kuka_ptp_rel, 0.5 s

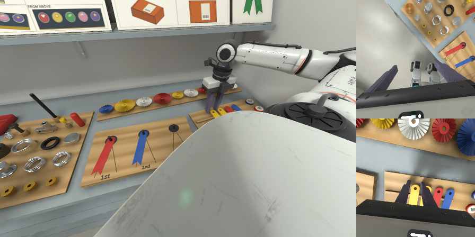R joints 81 110 -80 119 93 -89 39, 264 -513 27, 0 0 -100, -51 -86 0, 34. L joints 133 44 -100 103 -55 103 -102, 382 198 247, 0 0 -100, 30 -95 0, 128. Torso joints 285. Base. Head -52 46. Camera 120 -63 415, 43 -55 -72, -78 -62 0

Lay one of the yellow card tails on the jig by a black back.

R: PTP_REL {A1 -0.21, A2 3.23, A3 -0.11, A4 4.17, A5 0.36, A6 0.63, A7 0.96}
